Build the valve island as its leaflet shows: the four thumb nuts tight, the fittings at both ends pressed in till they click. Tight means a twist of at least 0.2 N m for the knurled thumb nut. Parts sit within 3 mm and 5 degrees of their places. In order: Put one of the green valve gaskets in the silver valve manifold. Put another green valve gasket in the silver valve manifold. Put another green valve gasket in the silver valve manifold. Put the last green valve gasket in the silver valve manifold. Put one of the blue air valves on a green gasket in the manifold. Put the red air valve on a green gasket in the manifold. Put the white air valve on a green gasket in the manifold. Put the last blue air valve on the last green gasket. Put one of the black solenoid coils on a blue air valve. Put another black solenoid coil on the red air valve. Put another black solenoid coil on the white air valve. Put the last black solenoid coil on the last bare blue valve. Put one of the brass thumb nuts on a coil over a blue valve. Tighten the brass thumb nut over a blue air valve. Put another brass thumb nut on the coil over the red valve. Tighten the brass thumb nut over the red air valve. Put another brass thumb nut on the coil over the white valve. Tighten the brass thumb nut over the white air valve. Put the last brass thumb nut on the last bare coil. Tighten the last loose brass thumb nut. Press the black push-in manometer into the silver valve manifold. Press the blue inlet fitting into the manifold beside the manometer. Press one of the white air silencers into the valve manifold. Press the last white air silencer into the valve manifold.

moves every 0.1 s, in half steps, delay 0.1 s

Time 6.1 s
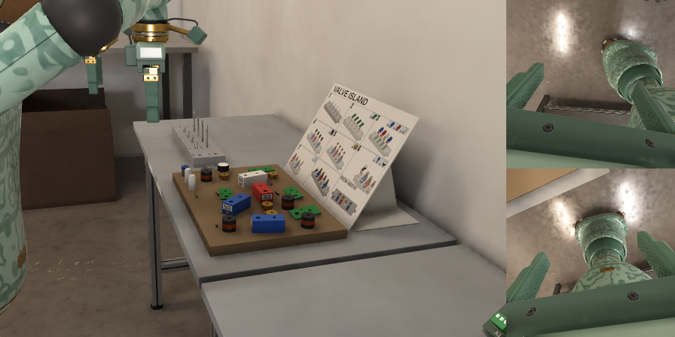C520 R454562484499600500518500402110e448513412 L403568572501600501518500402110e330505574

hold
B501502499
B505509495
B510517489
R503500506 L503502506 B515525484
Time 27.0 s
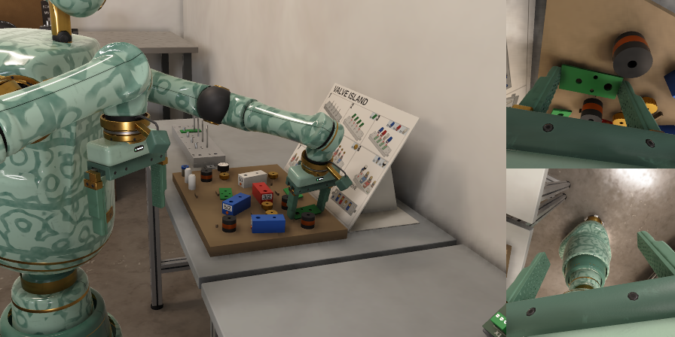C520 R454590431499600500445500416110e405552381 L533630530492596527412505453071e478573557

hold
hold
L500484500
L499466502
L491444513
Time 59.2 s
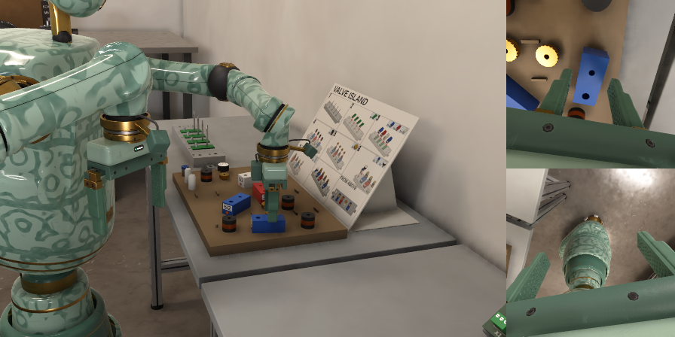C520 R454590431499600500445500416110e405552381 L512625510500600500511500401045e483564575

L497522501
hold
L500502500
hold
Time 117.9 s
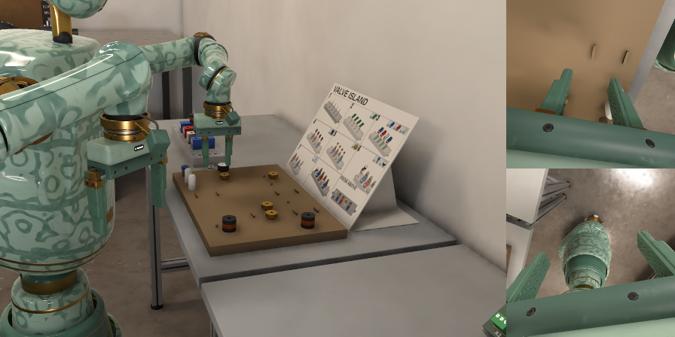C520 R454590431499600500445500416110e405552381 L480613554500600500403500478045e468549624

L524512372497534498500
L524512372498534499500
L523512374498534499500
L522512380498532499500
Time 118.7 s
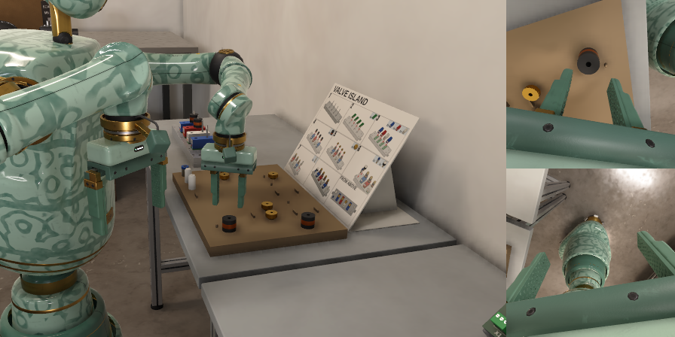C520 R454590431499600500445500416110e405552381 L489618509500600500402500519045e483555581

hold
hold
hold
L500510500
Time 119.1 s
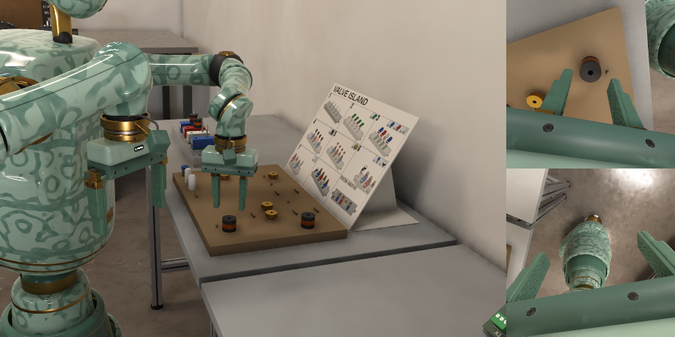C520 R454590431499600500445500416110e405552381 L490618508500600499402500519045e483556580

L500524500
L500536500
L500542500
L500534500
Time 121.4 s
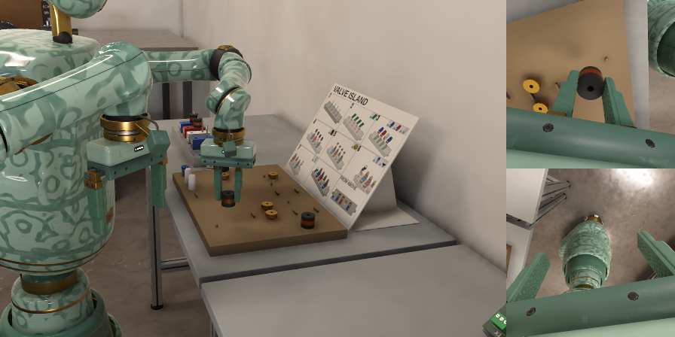C520 R454590430499600501445500416110e405552381 L488614519501600499400501509030e481551595

L476486628502462501500
L474488627502464504500
L476486628502464504500
L475488629502464501500
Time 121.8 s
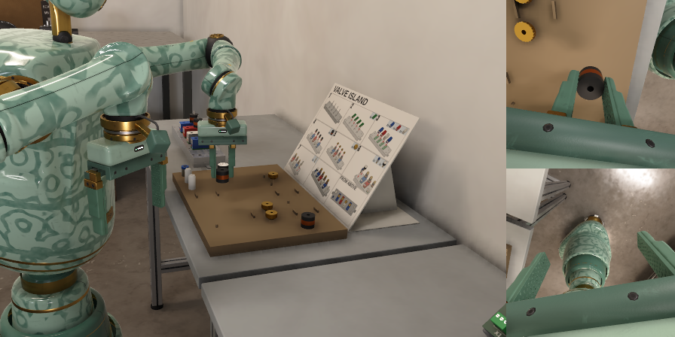C520 R454590431499600501445500416110e405551381 L483611543501600498401501485030e474548615

L473488628502464501500
L475488629502462501500
L476488628502462501500
L473488628503464502500
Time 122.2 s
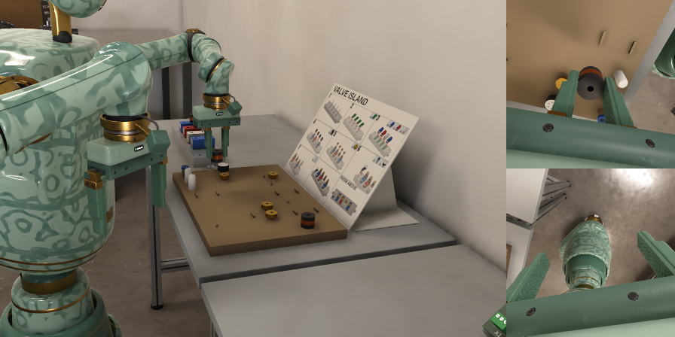C520 R454590431499600501445500416110e405551381 L477608574502600498411501455030e446549645

L475486629503464502500
L476488628502462501500
L476488628502462501500
L474488627502464501500
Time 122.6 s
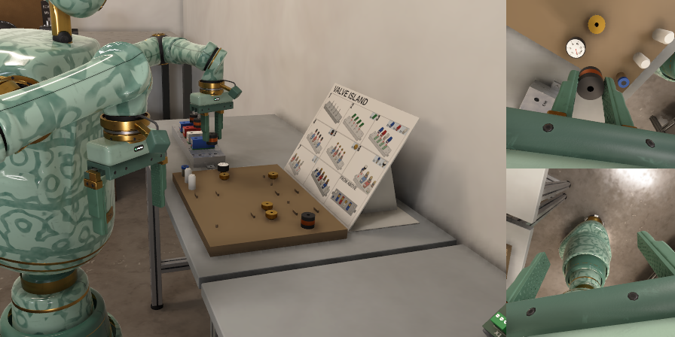C520 R454590431499600501445500416110e405551381 L472605602502600499427500432030e418557656

L475490629502464501500
L475492629502464501500
L475494629502462501500
L475496629503462502500e441524492
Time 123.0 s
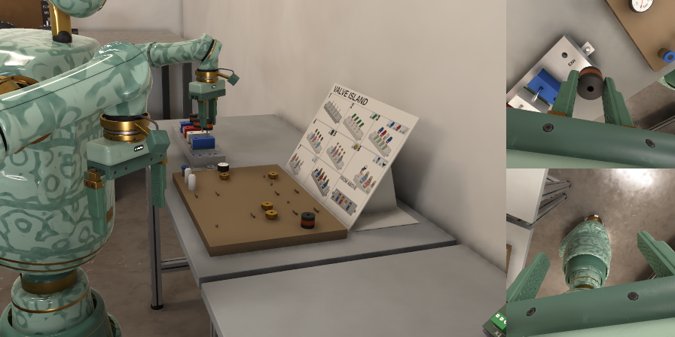C520 R454590431499600501445500416110e405551381 L467604627502600498445500417030e402562657

L476498628503464502500e454520494
L477500622503466499500e464516493
L476502609503470499500e477512495
L484510576502478501500
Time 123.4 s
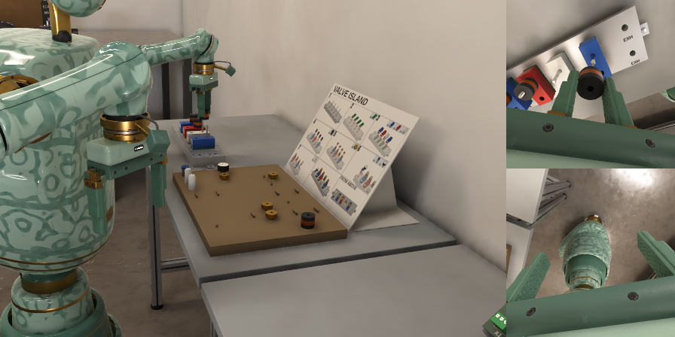C520 R454590431499600500445500416110e405551381 L462603654502600499469500405030e391566656

L492518541502486501500
L496514517
hold
hold
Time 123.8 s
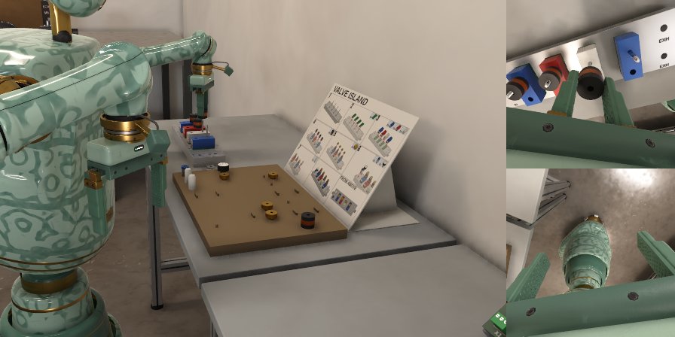C520 R454590431499600500445500416110e405551381 L459606665501600500480500402030e389568655

hold
L500504500
L500508500
L500510500
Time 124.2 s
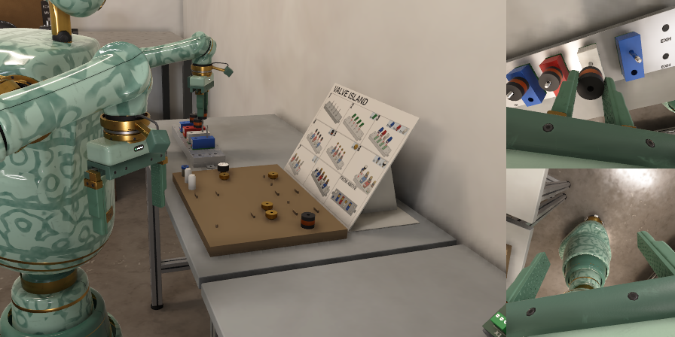C520 R454590431499600500445500416110e405551381 L459607665501600500480500402030e389568655

L499510502
L499506502
hold
hold
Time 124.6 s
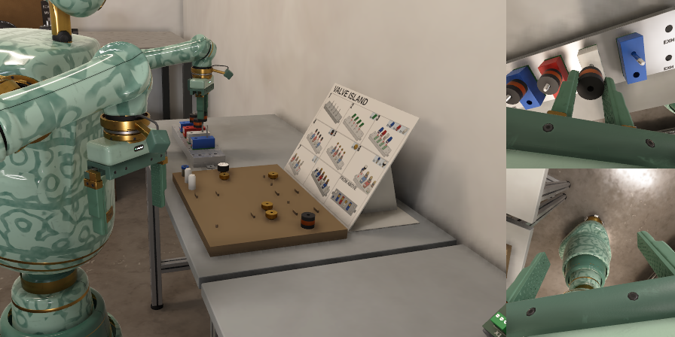C520 R454590431499600500445500416110e405551381 L459609665501600500480500402030e389568655

L498510499
L498522499
L500532500
L500538500e498520496
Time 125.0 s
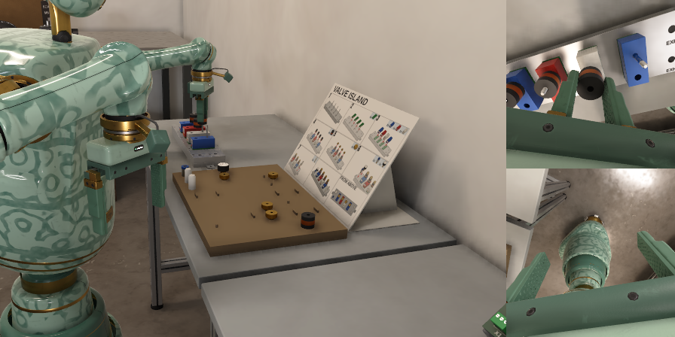C520 R454590431499600500445500416110e405551381 L459611665501600500480500402030e388569655

L500546500e498522496
L500526500
L497508498
hold
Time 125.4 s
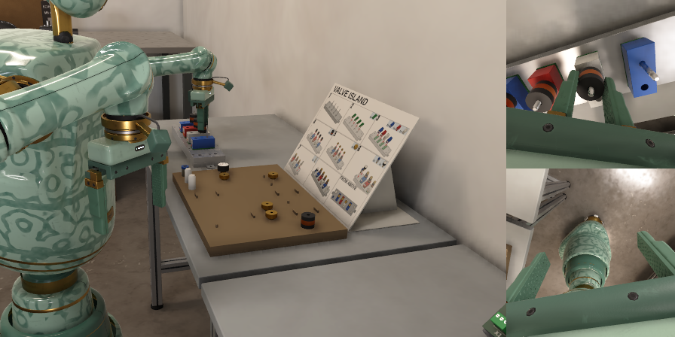C520 R454590431499600500445500416110e405551381 L459618665501600500480500402030e388572654

hold
hold
L498498499500500500512
hold
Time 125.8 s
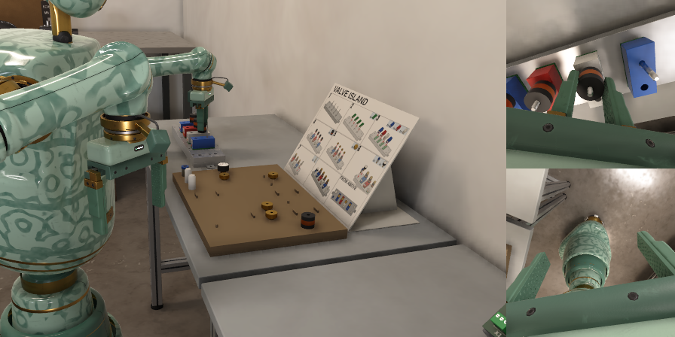C520 R454590431499600500445500416110e405551381 L459618665501600500480500402042e388572654

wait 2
L500498500
L500484500
L501468498
L506452487
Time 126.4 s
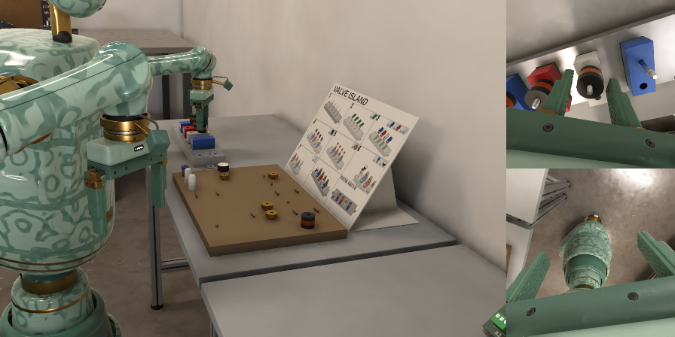C520 R454590431499600500445500416110e405551381 L459616665501600500480500402042e388570655

L514442471500502500503
L530458441500506500500
L543484409499510502500e545482508
L551498394499512502500e559484508
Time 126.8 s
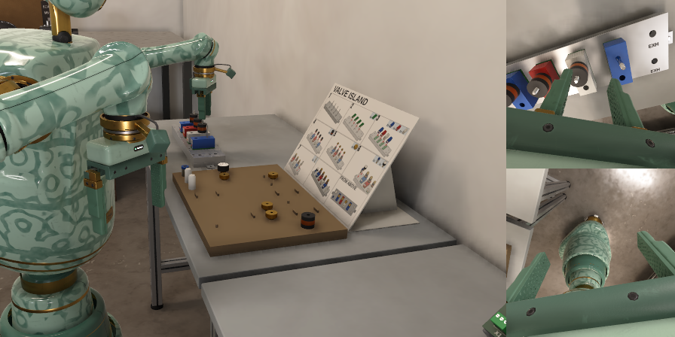C520 R454590431499600500445500416110e405551381 L464606655501600500477500403045e395565656

L554500392500510500500
L554502389500510500500
L554504389498512499500
L555506388498512499500
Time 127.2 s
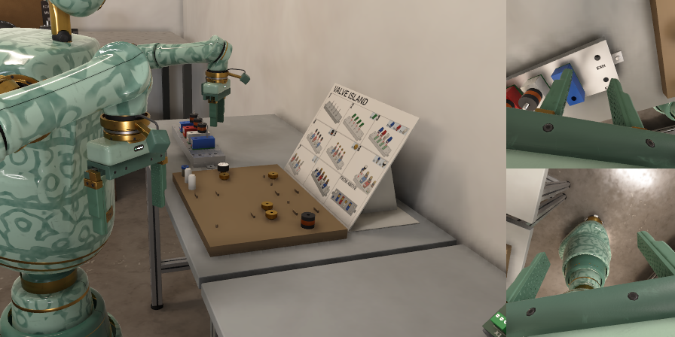C520 R454590431499600500445500416110e405551381 L475606634500600501470501405045e407560657

L554508389498512499500
L554510389498512499500
L554512389498510499500e607470461
L554512389498510499500e604468451
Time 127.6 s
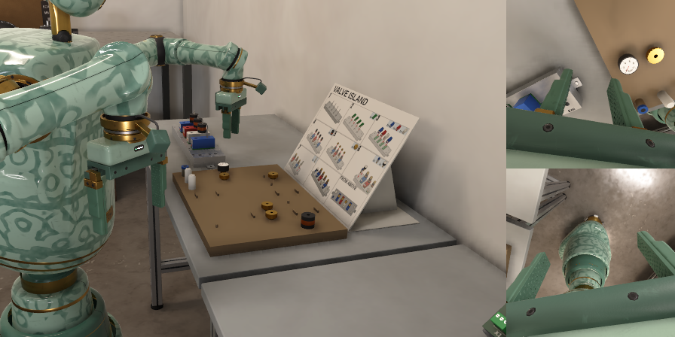C520 R454590431499600500445500416110e405551381 L487608610500600501462501408045e429554653

L554510389498512499500e605478440
L556510390498512499500e600488432
L557510389497510498500e594492423
L557508389497510498500
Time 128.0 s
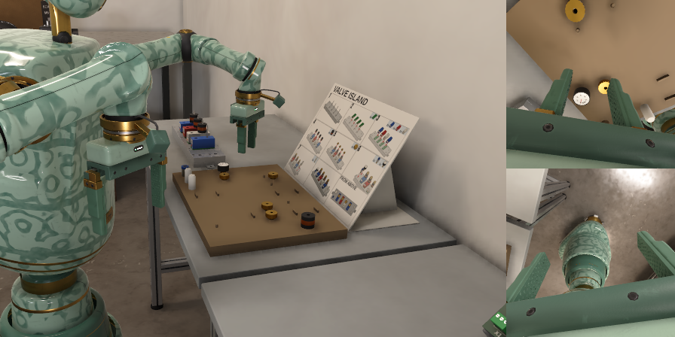C520 R454590431499600500445500416110e405552381 L500611582500600500453500412045e458548636

L554508389499512497500
L554510389499512497500
L555512390498512499500
L558512390498512499500
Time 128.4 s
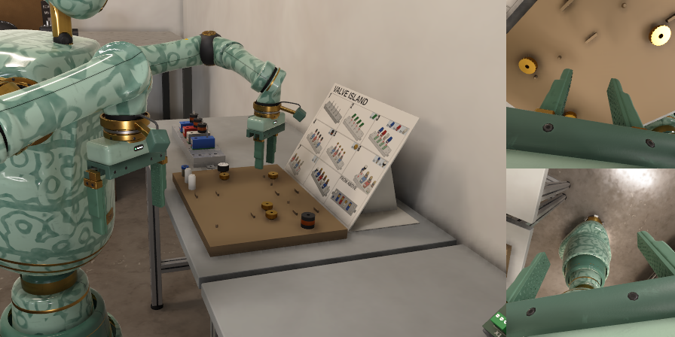C520 R454590431499600500445500416110e405552381 L512613558500600500446500416045e474549614

L557510389499510497500
L555508390498510496500
L554510392498512496500
L553510398499510497500
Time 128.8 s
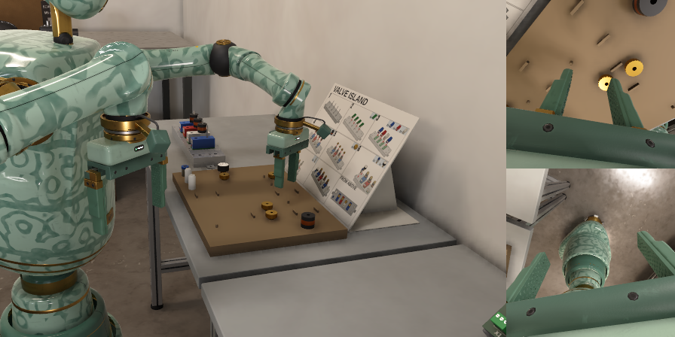C520 R454590431499600500445500416110e405552381 L523615537499600500440499420045e481551595

L548508409499508497500
L533506435499506497500
L520504463501504496500
L513500484
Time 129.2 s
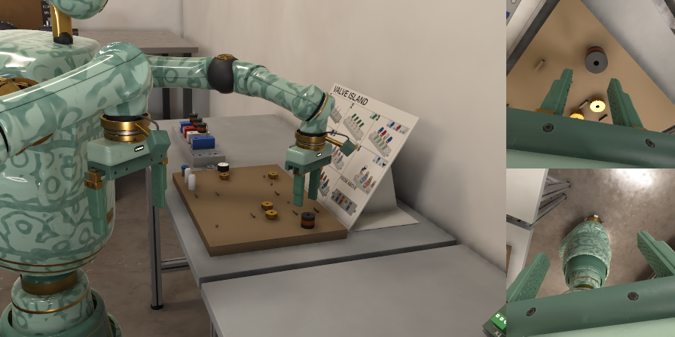C520 R454590430499600500445500416110e405552381 L532618517498600500435499424045e482557567

L507498497499502497500
hold
hold
L500510500
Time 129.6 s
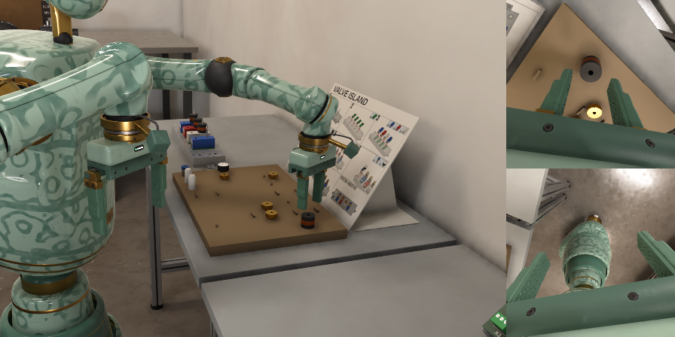C520 R454590431499600500445500416110e405552381 L534618515500600500434500425045e482558566

L500524500
L499536502
L499540502
L499534502e496514495
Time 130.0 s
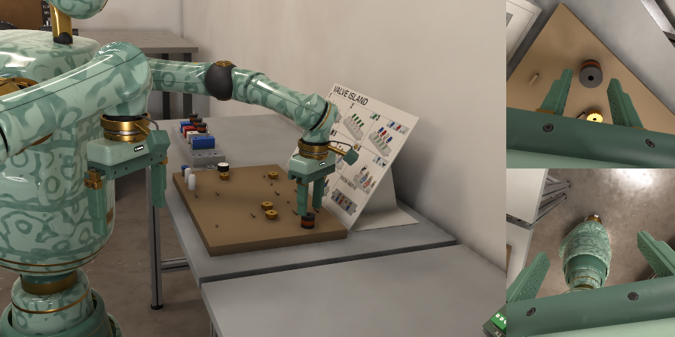C520 R454590431499600500445500416110e405552381 L534623515500600500434500425045e482560566

L500520500
L498508499
hold
hold
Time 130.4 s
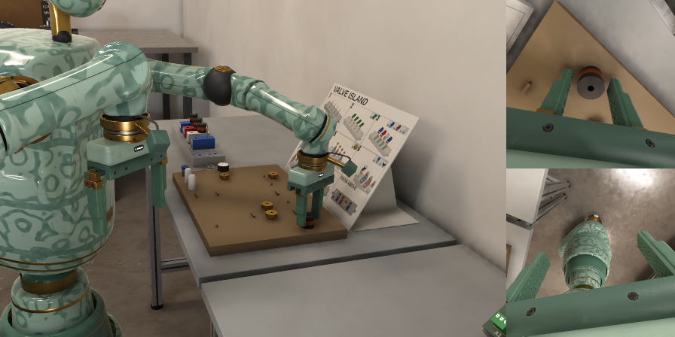C520 R454590431499600500445500416110e405551381 L534628515500600500434500425045e481563565

L500498500498500499460
L500498500498500499460
L499498502500500500460
L499500502500500500490
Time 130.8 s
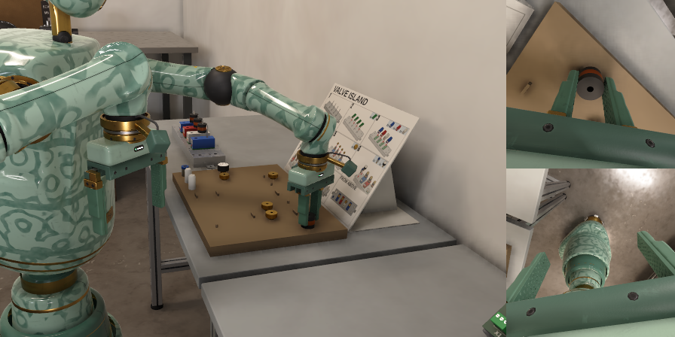C520 R454590431499600500445500416110e405551381 L534628516500600499434500425029e482563565

L500498500500500500490
L498498499500500500490
hold
L499498502
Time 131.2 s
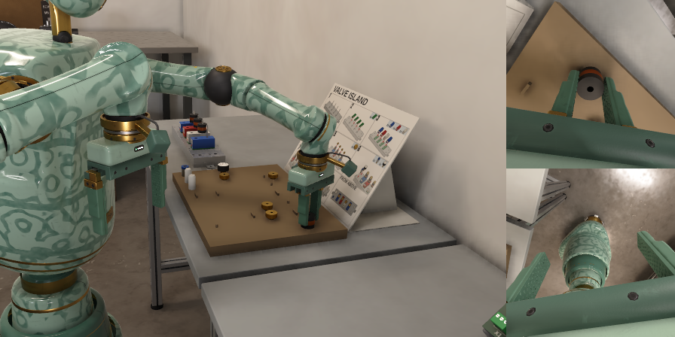C520 R454590431499600500445500416110e405551381 L534628515500600499434500425029e481563565

hold
hold
hold
L500484500
L499468502
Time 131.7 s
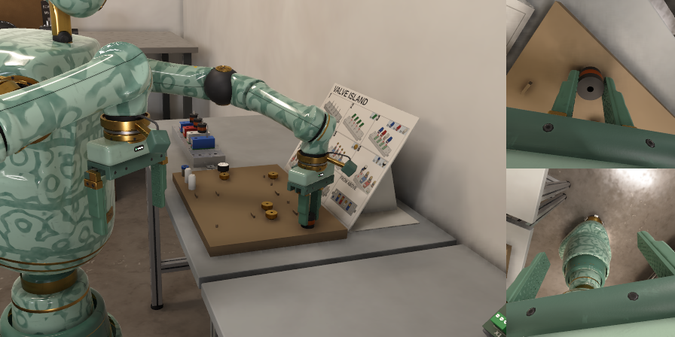C520 R454590431499600500445500416110e405551381 L534628516500600499434500425029e482562565

L493446510500498500500
L486432524
L473446556500494500500
L454470587501490503500
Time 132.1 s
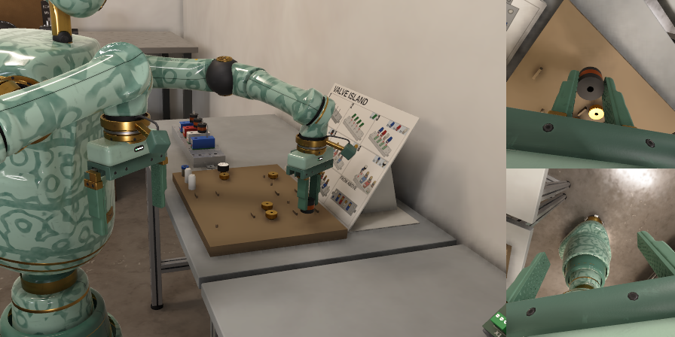C520 R454590431499600501445500416110e405551381 L532616519501600499435500424029e483554577

L445482605501488503500
L443486611501488503500e477472626
L441488612501488503500e466476621
L442488610501488503500e457480613
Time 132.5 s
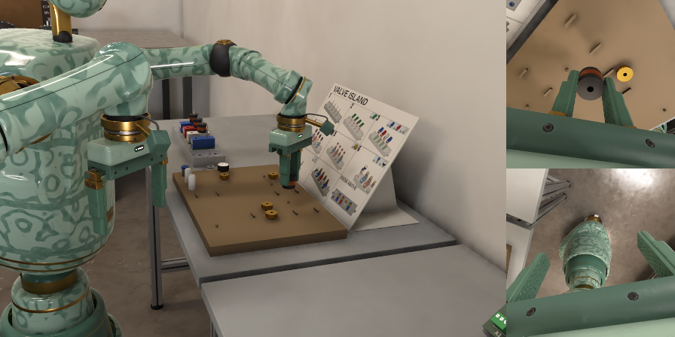C520 R454590431499600501445500416110e405551381 L520612542502600499442500419029e478548605

L443488611501486503500
L442488613501486503500
L441488612501488503500
L442488610501488503500
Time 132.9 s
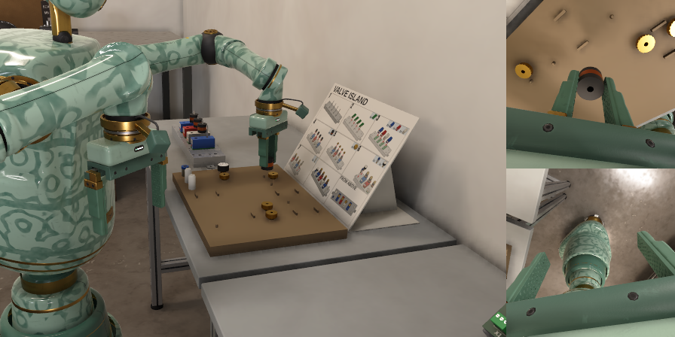C520 R454590431499600501445500416110e405551381 L508609566502600499450500413029e464546628

L443488611502488501500
L443490611502488501500
L442490613502488501500
L442488610501488503500
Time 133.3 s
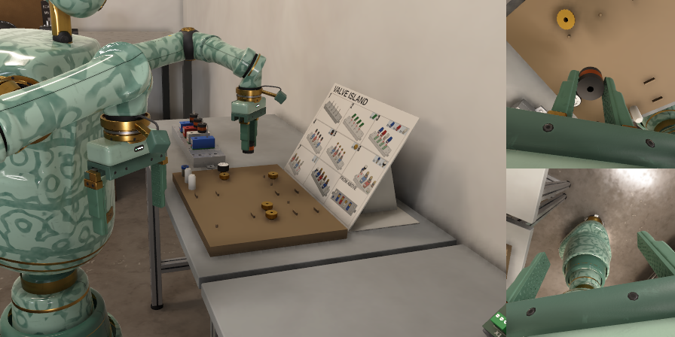C520 R454590431499600501445500416110e405551381 L496607590502600499458500409029e443549646

L442488610501486503500
L443488611503486502500
L442490610503488502500
L442490613502488501500
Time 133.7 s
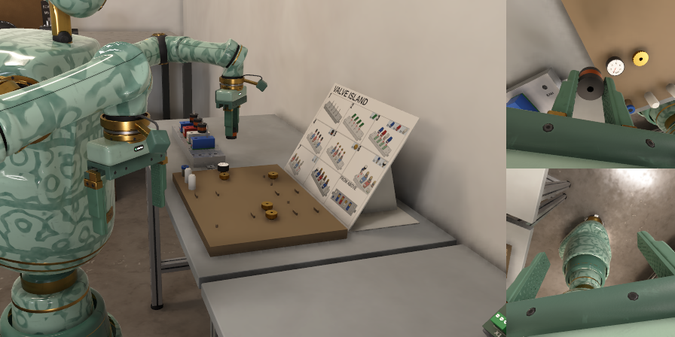C520 R454590431499600501445500416110e405551381 L483605614502600499467500406029e420556656

L442492613502488501500
L442494610502488501500
L447498602502488501500e426532496
L453502589501490503500e441528495
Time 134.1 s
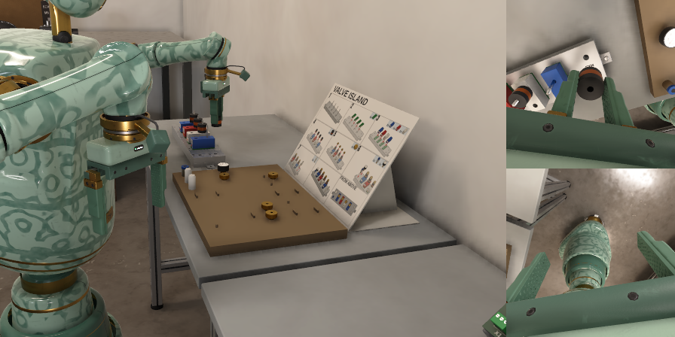C520 R454590431499600501445500416110e405551381 L472603635502600499475500403029e403562657

L468510563502492501500e461524494
L482516534
L493512514502498501500
hold
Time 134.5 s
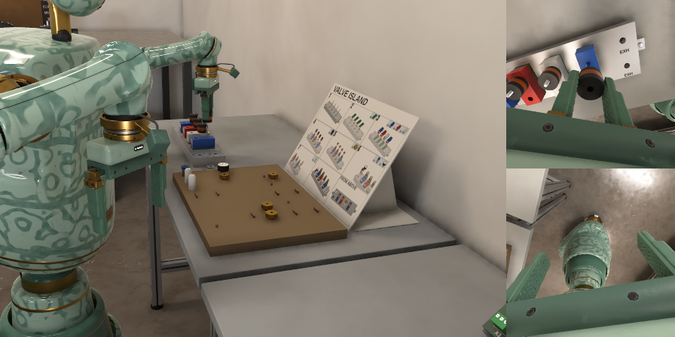C520 R454590431499600500445500416110e405551381 L464606649501600500480500402029e394567656

L500500500
hold
hold
L500502500
L501508498
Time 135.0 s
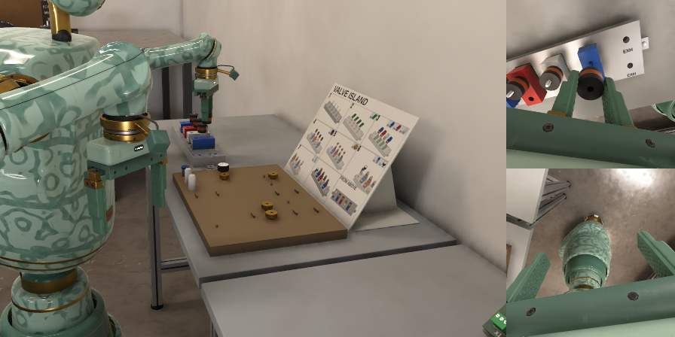C520 R454590431499600500445500416110e405551381 L465606650501600500481500402029e394567656

L500510500499500502500
L500510500
L498508499
L498502499
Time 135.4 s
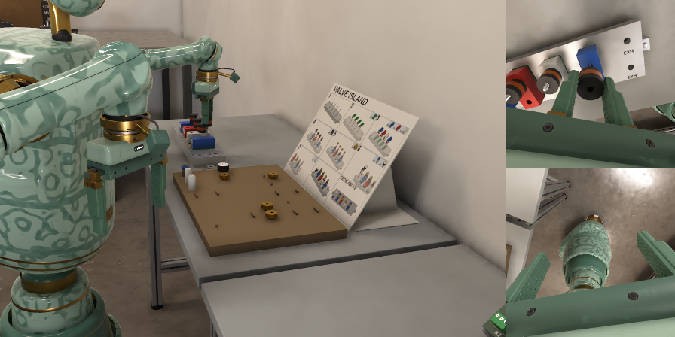C520 R454590431499600500445500416110e405551381 L465609649500600500481500402029e394568656

hold
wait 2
L500508500
L500520500
L500532500
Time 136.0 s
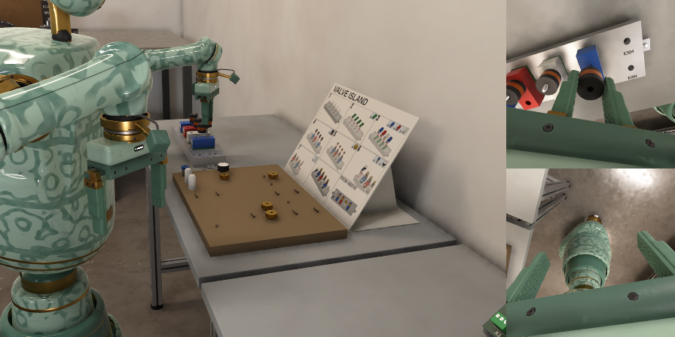C520 R454590431499600500445500416110e405551381 L465610649500600500480500402029e394568656

L500538500
L497530501
L497518501
L498508499
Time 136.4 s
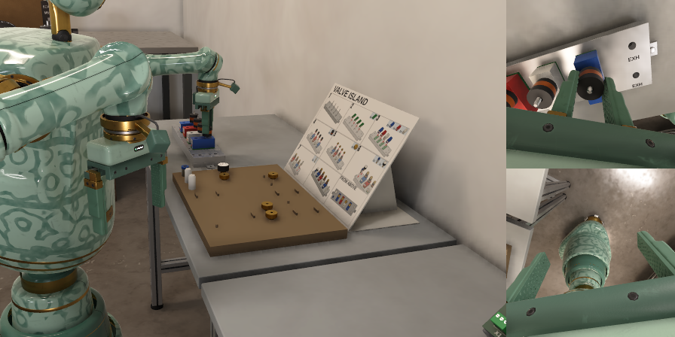C520 R454590431499600500445500416110e405551381 L465617650500600500480500402029e393569656

hold
L500500500
hold
L500500500500500500512
hold
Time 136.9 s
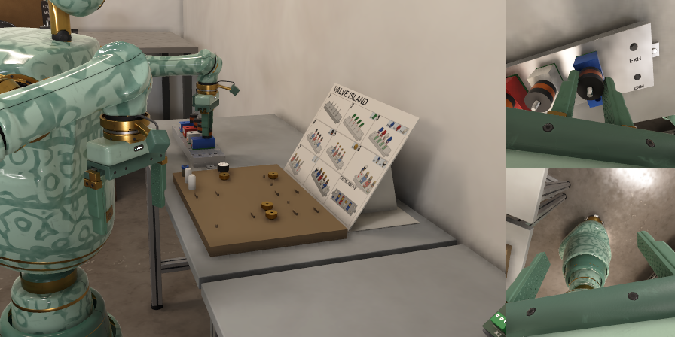C520 R454590431499600500445500416110e405551381 L465618649500600500481500402035e393569656

hold
hold
L498496499
L498486499e500502500
L498472499e504500501
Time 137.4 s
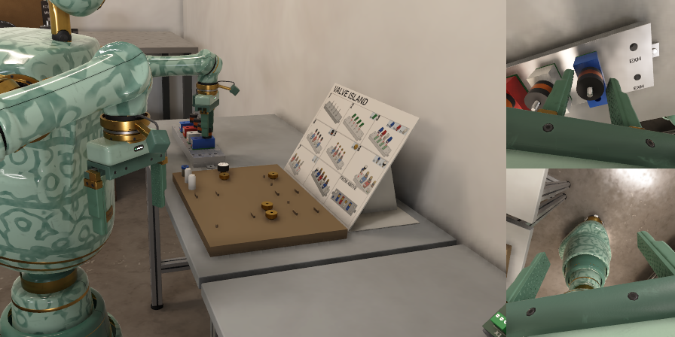C520 R454590431499600500445500416110e405551381 L465618649500600500480500402041e393569656

L502452489500502500500e508492503
L509442472500506500500e518484505
L515458441500514500500
L523484410500522500500
